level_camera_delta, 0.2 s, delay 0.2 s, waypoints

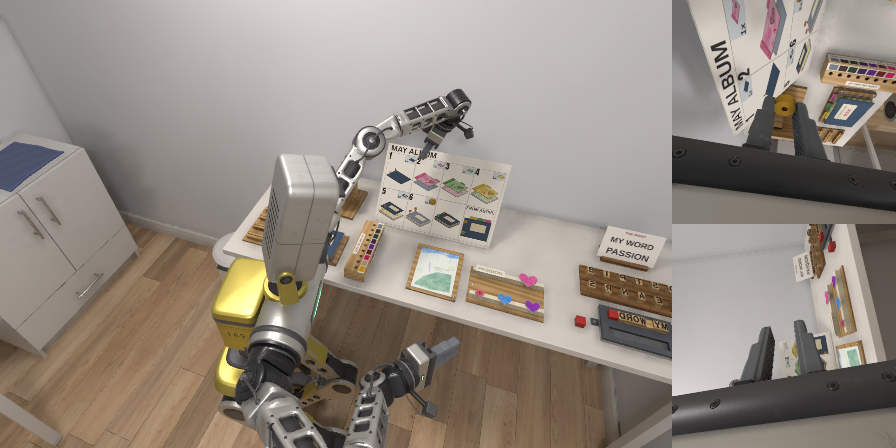R 249 848 453, 86 7 50, 0 99 -14, 23. L 277 774 1105, -31 94 15, -45 0 -89, 21. Base. Camera 1079, -1 70 71, 100 2 0

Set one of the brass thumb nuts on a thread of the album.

R500500500500500500500 L500500500500500500479 B437500500
